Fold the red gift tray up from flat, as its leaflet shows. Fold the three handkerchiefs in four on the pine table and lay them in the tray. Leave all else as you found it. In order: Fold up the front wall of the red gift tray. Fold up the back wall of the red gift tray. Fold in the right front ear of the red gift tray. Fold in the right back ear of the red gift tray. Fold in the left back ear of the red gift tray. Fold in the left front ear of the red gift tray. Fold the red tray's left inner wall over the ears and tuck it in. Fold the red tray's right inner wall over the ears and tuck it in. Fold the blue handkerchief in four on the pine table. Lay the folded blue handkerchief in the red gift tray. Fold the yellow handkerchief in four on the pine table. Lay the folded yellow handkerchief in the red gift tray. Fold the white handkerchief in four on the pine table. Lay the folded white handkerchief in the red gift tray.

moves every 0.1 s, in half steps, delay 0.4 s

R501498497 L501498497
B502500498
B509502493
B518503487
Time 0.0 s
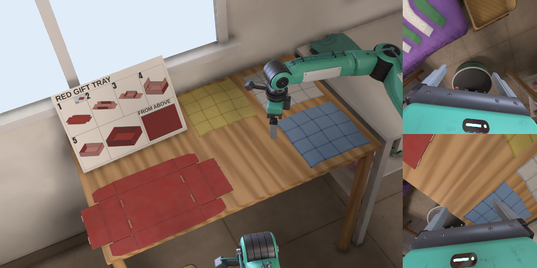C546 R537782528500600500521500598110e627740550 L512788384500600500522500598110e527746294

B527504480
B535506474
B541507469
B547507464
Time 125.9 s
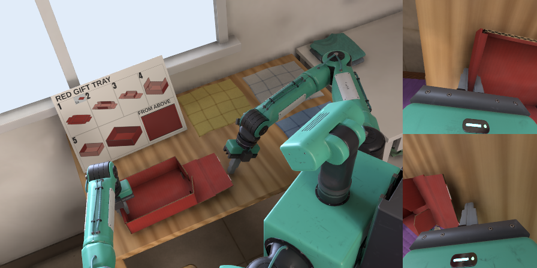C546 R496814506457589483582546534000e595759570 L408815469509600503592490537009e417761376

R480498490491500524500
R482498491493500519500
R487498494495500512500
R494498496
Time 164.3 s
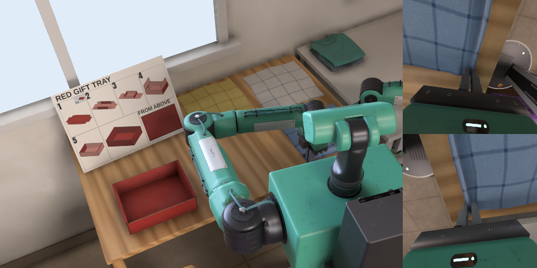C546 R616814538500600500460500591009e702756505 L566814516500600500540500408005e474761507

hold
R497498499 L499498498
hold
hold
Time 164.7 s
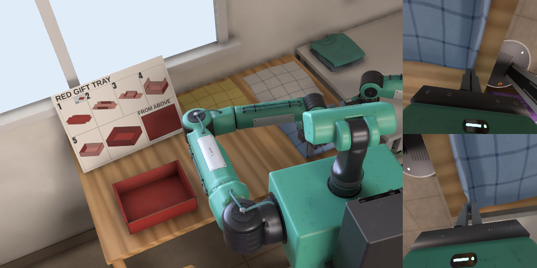C546 R615808540500600500460500591009e702754506 L565808518500600500540500408002e474758507

hold
R498494501 L498494501
R497490503 L497490503
R496484506 L494484506
R494480508 L494480508
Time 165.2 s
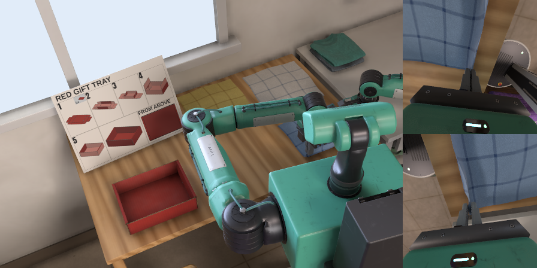C546 R615808540500600500460500591009e701754506 L565808518500600500540500408002e474757507

R492476513 L494476513
R489474518 L491476518
R488474521 L488476521
R488476523 L488476523
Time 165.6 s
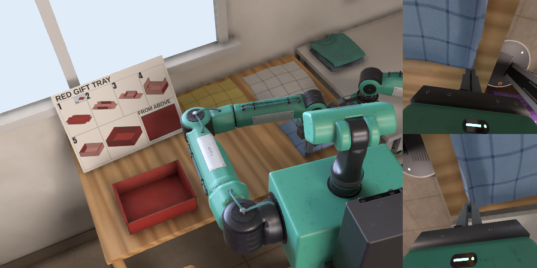C546 R614806541500600500460500591009e701754507 L565806519500600500540500408002e473757507

R487478525 L489478525
R487482525 L487482525
R488484521 L488486521
R490486516 L491486518
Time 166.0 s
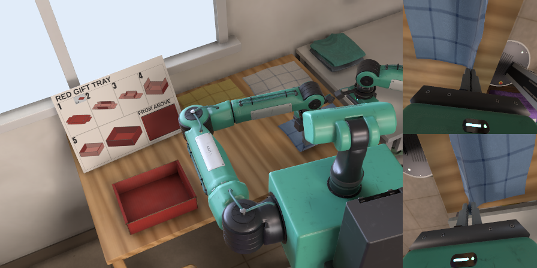C546 R612800546500600500460500591009e698752510 L563801523500600500540500408002e472754507

R494490513 L494488513
R494492508 L494492508
hold
hold
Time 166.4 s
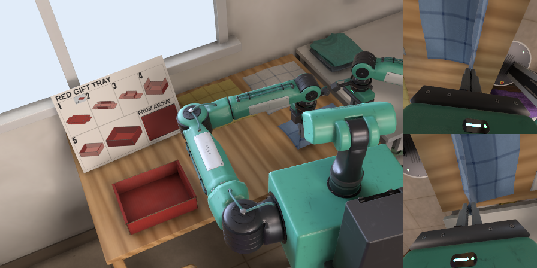C546 R610797551500600500460500591009e694751514 L560797529500600500540500408002e471752507

R499498498
hold
L497498499
R497500503 L496500501
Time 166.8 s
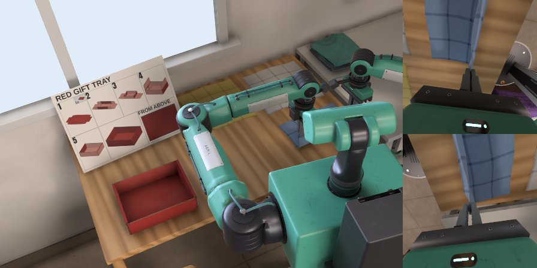C546 R609796553500600500460500591009e693751515 L560796531500600500540500408002e471751506

R496502508 L496502506
R493504511 L493504511
R492506513 L490506516
R490506520 L490508520
R487508525 L489508525502500499500
R487510525e478500517 L487510525
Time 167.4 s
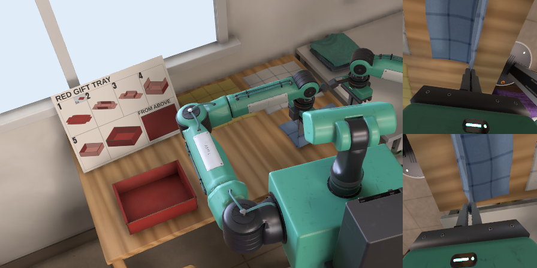C546 R609796554500600500460500592009e692751515 L559797531500600500540500408002e471751506

R488510523e483500514 L486512523
R488512523e482500514 L488514523
R488514523e483506514 L488514523
R488516523 L488516521
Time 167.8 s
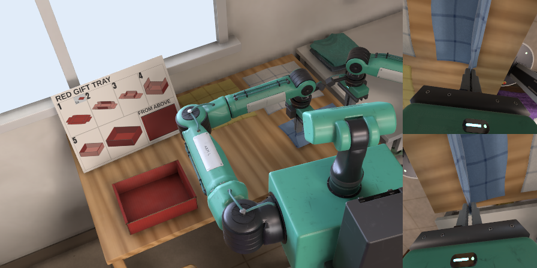C546 R607798559500600500460500591009e689752518 L557798536500600500540500408002e470753506

R488518521 L490518520
R489520518 L491520518
R491520518 L491520518
R491520518 L491522518
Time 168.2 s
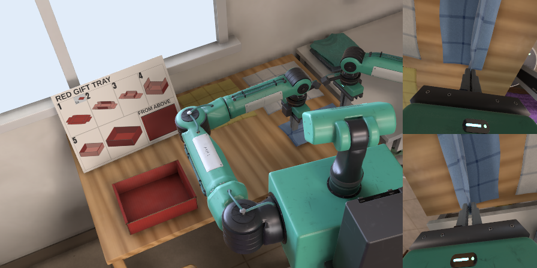C546 R604801564500600500460500591009e686752521 L555802542500600500540500408002e470754506

R491520518 L490522516
R494520513 L491520511
R494516508 L494516508
R495512504 L496512506
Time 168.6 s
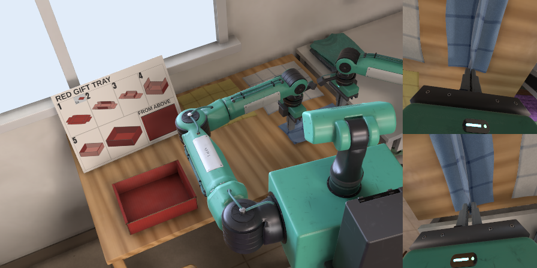C546 R602806569500600500460500591009e683754523 L553806547500600500540500408002e470757506

R497508503 L497508503
Le500498500
R497498499
hold
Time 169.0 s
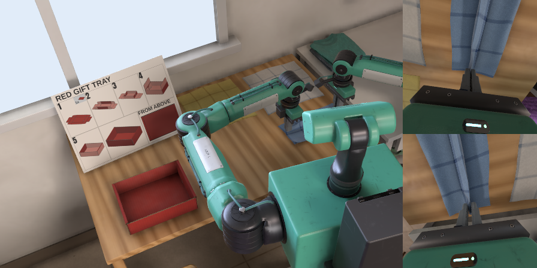C546 R601811573500600500460500591009e680756525 L551811550500600500540500408002e470759506

hold
R499498498500500500511 L497498499499500498518
R499496498500500500540 L497496499500500500540
R498492501500500500538 L497492499500500500540
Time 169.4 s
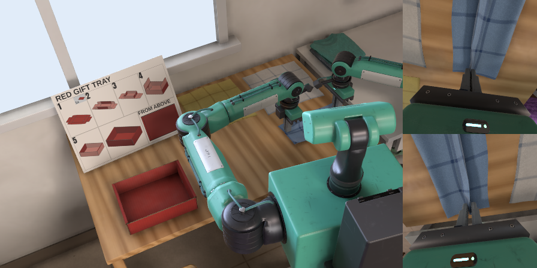C546 R600812573500600500460500591009e680757525 L551812551500600500540500408002e470759506

R498486501 L500486500500500500524
R498474501 L498476501
R498464501 L498466501
R498456501e496480506 L498456501
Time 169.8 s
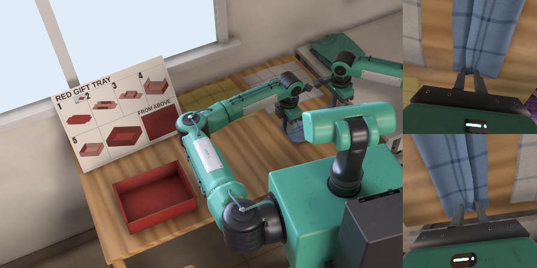C546 R600812573500600500460500591039e680757525 L551812551500600500540500408031e470759506

R498452501e491478505 L498452501
R498458501e493484504 L497458499
R497470499e493490504 L497470499
R497484499 L497484499
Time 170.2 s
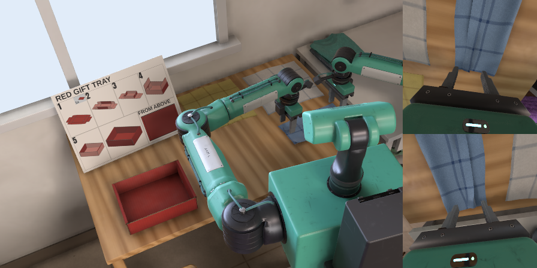C546 R600807574500600500460500591055e680755525 L551808551500600500540500408055e470757506

hold
hold
R501500491 L504502492500500500497
R505504484502500499495 L508506487500500500495
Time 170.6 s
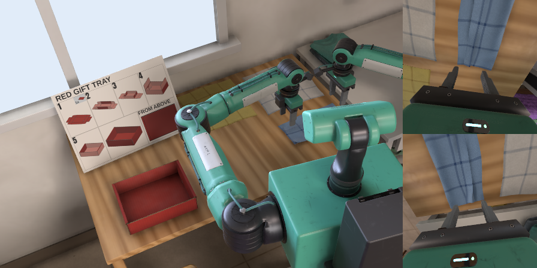C546 R600799574500600500460500591055e679751526 L551799552500600500540500408055e470752506

R509510476 L514510479
R514514470500500500490 L517514474502500499495
R517518463 L521518468
R520522458500500500497 L526522462500500500497
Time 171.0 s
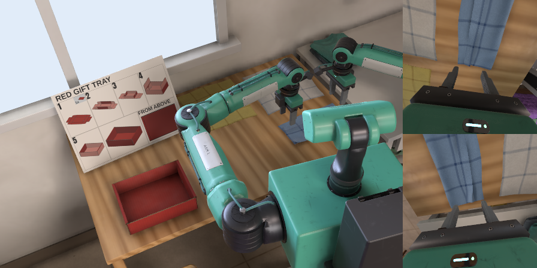C546 R600799574500600500460500591055e679751526 L551799551500600500540500408055e470752506

R518526458 L526528462
R516532463 L523534467
R509536476 L514536479
R505534488499500498500 L505534490
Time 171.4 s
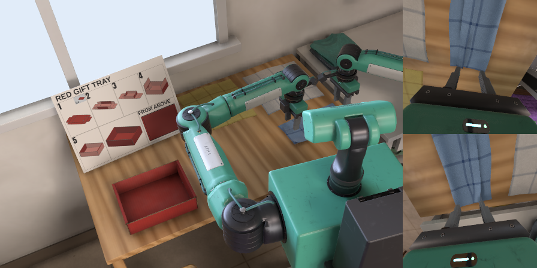C546 R603802568500600500459500591045e684753522 L555802546500600501540501409045e471754506

R500526494 L501528496
R499518496 L499518496
L499508496
Le498494501
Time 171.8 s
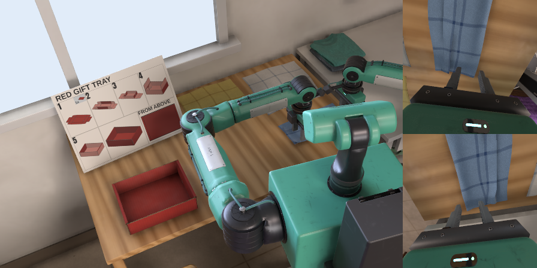C546 R607809561500600501459499591042e689756518 L560810540500600501540501408042e473759507

R499498498e497494503
hold
hold
hold
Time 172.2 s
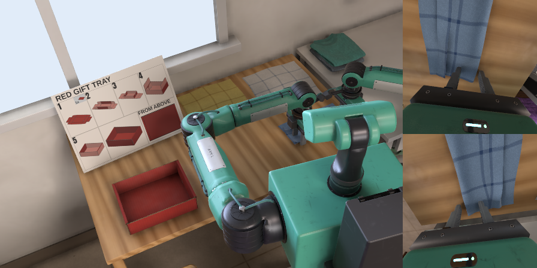C546 R607814560501600500459500591042e689758518 L560814539500600500540500409042e473761507

R499500498 L499500498
R499502498 L499504498
R499504498 L499504498
R497504499 L497504499
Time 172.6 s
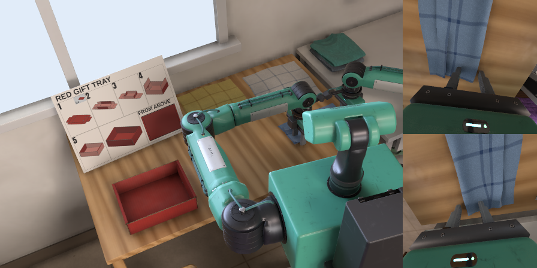C546 R607814560501600500460500591042e689757518 L560814539500600500540500408042e473760507

R497504499 L497504499
R499504498 L499504498
R499506498 L499506498
hold
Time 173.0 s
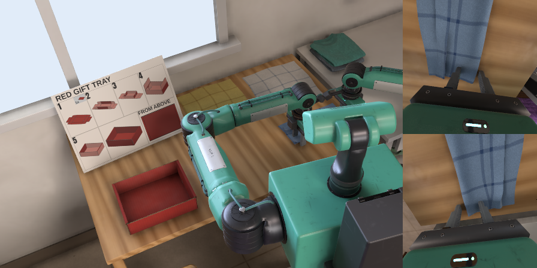C546 R607815560501600500459500591042e689757518 L560815539500600500540500408042e473760507

L499504498
hold
R499504496
R499504496498500501494 L499504498497500499493
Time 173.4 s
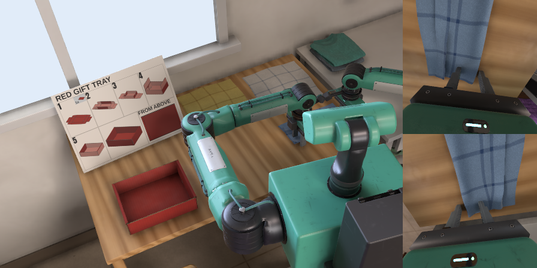C546 R607816560500600501460499591042e689757518 L560816539500600501540501408042e473761507

R499504498
R499504498
hold
R499504498497500499494 L497504499499500498492
hold
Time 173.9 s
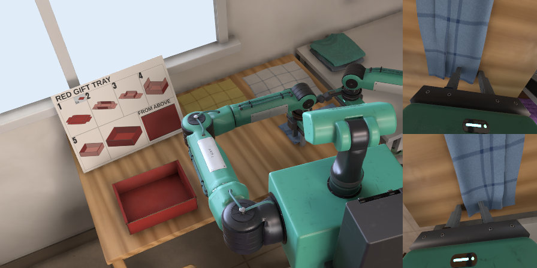C546 R607816560500600501460499591036e690757518 L560816539500600501540501409035e473761507

R499504496497500499492 L497504499500500500495
R499504498
R499504498500500500494 L499504498498500501493
L497504499
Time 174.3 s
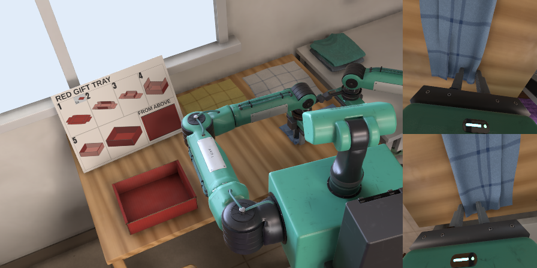C546 R607816561500600501460499591030e689757518 L560816539500600501540501408027e473761507

R499504498498500501494 L497504499499500498494
hold
R497504499499500498496 L499506498499500498497
hold
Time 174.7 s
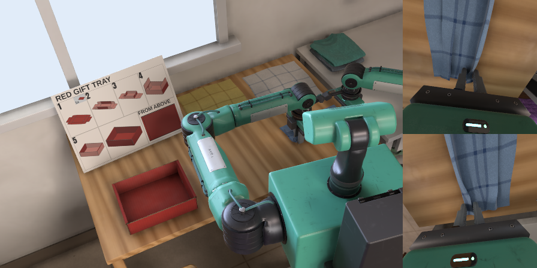C546 R607816561500600501460499591016e689757518 L560816540500600501540501408016e473761507

R499504498498500501495 L497504499498498501495
hold
R497504499 L497504499500500500500
L498504501
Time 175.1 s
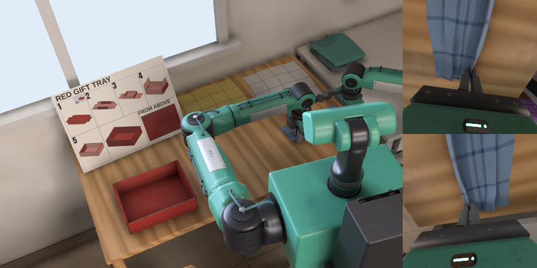C546 R607816561500600501460499591005e689757518 L560816540500600501540501408005e473761507

hold
hold
L497506499
hold
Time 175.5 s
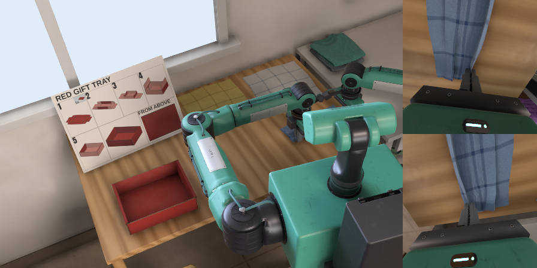C546 R606815561500600500460500591002e689758518 L560816540500600501540500409002e473761507

hold
R498498501 L498498501
R496490501 L496490501
R496478501 L496478501
R496466501 L496466501
R495456504 L495456504
R495452510 L494454508
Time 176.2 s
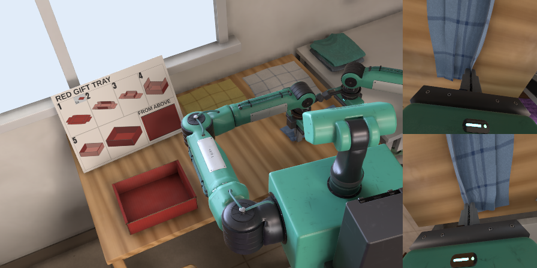C546 R606815562500600500460500591002e689758519 L560816540500600500541500409002e473761507

R492452515 L494452513
R492454515 L492452515
R490452516 L490454516
R489452518 L489454518
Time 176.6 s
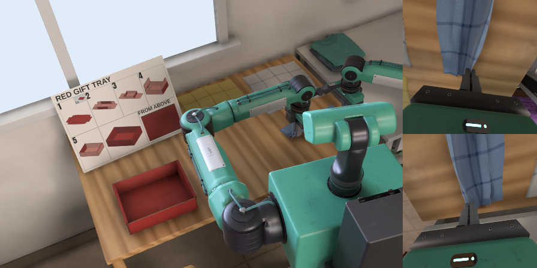C546 R606808563500600500459500591002e688755519 L559808542500600500541500409002e473758507

R488456521 L488456521
R488458523e480480515 L488456523e509474501
R487460525e476478516 L487458525500500500500e506474500
R487458525 L487460525e506478500
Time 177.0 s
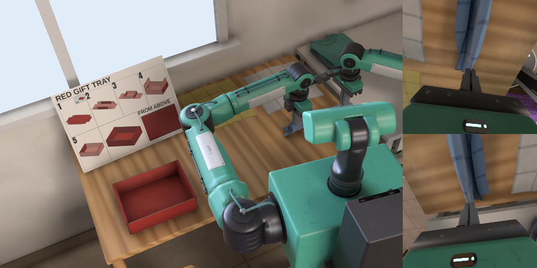C546 R604798567500600500459500591002e685752521 L557798546500600500540500409002e473753507

R487460525 L487460525
R487460525 L487460525
R488464521 L488464523
R491470518 L491470518
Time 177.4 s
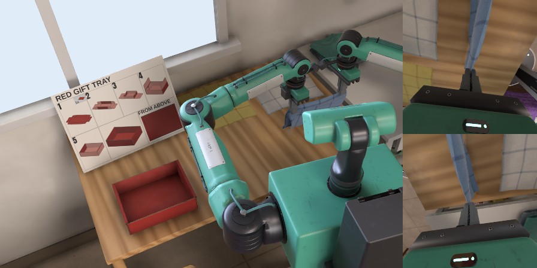C546 R602789572500600500459500591002e681748524 L555789551500600500540500409002e474747507

R492478513 L493478511
R494484508 L494484506
R496490501
L498496501
